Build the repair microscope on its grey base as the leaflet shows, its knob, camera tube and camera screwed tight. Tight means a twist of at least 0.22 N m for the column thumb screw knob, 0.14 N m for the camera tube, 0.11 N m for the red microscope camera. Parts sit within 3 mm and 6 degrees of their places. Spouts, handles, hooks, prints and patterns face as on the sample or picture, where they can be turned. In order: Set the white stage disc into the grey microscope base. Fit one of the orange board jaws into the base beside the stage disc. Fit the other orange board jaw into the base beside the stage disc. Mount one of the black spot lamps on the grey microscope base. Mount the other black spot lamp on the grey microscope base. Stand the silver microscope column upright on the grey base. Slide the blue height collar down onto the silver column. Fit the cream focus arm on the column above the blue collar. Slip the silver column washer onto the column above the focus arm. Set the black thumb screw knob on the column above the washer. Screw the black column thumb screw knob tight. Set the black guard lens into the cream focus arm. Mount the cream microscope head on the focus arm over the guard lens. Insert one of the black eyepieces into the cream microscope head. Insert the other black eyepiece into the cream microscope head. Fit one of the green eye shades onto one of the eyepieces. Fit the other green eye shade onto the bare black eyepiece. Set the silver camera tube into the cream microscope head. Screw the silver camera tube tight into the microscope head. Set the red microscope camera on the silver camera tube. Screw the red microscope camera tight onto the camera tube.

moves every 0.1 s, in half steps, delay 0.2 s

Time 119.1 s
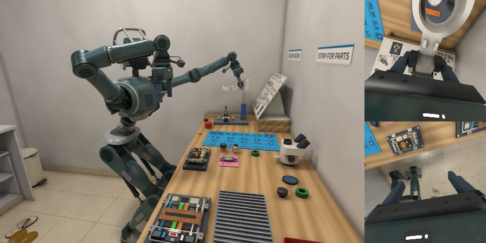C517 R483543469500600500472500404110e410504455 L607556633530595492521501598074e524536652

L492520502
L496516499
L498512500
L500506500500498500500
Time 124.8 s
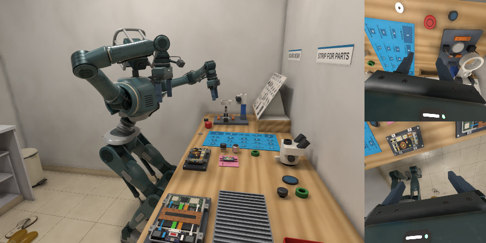C517 R483543469501600500472500404110e410504455 L553570594516599497540496592058e519541664

L421524435502512508500
L431550445502512508500
L446574456502512510500
L466592472504512509500
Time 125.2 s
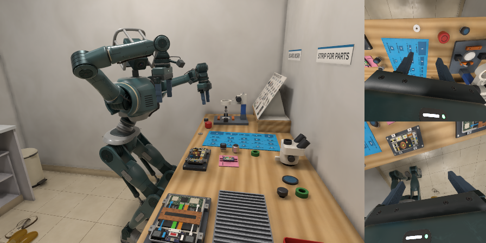C517 R483543469501600500472500404110e410505455 L536574580510599498548497588058e523537656

L481602488502512508500
L491606496502512508500
L496602501502510508500
L500576500501508506500
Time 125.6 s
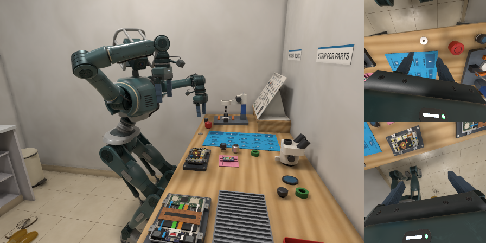C517 R483543469501600500472500404110e410505455 L529594575504600499556499583058e526545650

L500550500
L500526500500504500500
L500514500
L500506500
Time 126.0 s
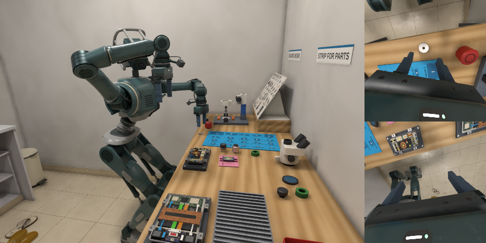C517 R483543469501600500472500404110e410505455 L529609575500600500560500580058e526554650

hold
hold
hold
L494520499498500500500e499502504
L487538499
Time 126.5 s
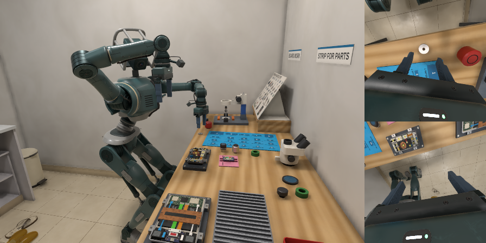C517 R483543469501600500472500404110e410505455 L529610575500600500561500580058e526555650

L487548499
L494548499
L500540500
L500528500
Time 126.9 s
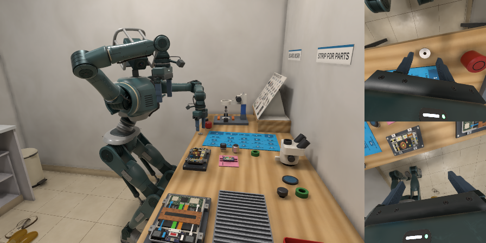C517 R483543469501600500472500404110e410504455 L527617575500600499561501580058e526557650

L500514500
hold
hold
L500500500500500500460
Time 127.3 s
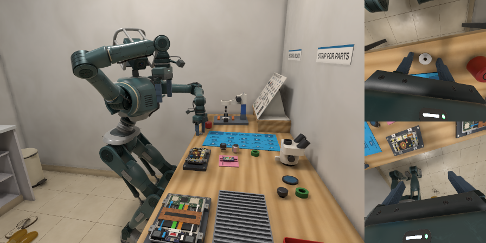C517 R483543469501600500472500404110e410504455 L527623575500600499561501580058e526560650

L500500500500500500460
L500500500500500500460
L500500500500500500460
L500500500500500500461
hold
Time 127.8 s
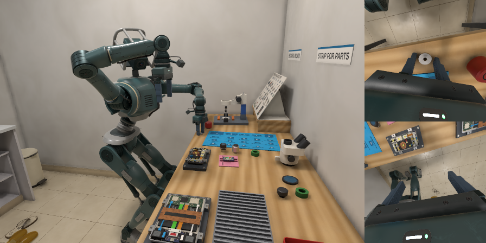C517 R483543469501600500472500404110e410504455 L527623575500600499561501580039e526560650

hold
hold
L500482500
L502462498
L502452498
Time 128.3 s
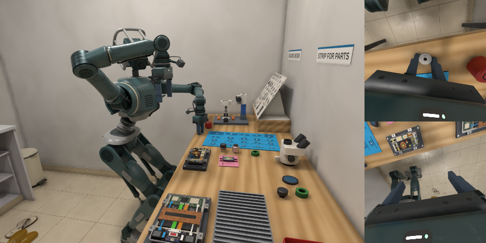C517 R483543469501600500472500404110e410504455 L527623575500600499561500580031e526560650

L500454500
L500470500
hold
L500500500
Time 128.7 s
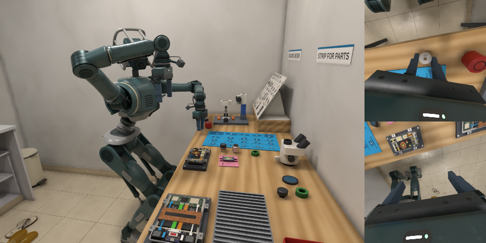C517 R483543469501600500472500404110e410504455 L527614575500600499561500580031e526556650

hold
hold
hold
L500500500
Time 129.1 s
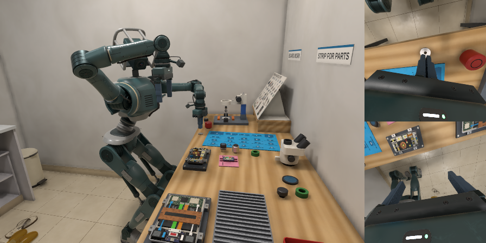C517 R483543469501600500472500404110e410504455 L527613575500600499561501580000e526555650

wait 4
L502490500500500500540
L502482500500500500540
L502484500500500500540
L500494500500500502540
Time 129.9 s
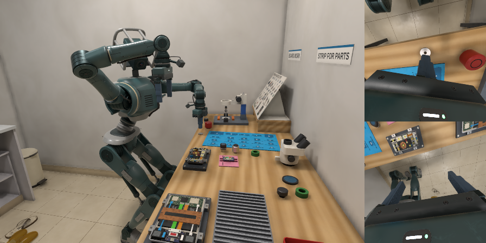C517 R483543469501600500472500404110e410504455 L527612575500600499561500580003e526555650

L500500500500500500537
hold
hold
hold
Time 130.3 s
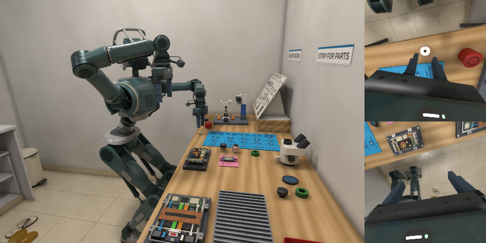C517 R483543469501600500472500404110e410504455 L527610575500600499560501580039e526554650

hold
L500520500
L500540500
L498550500
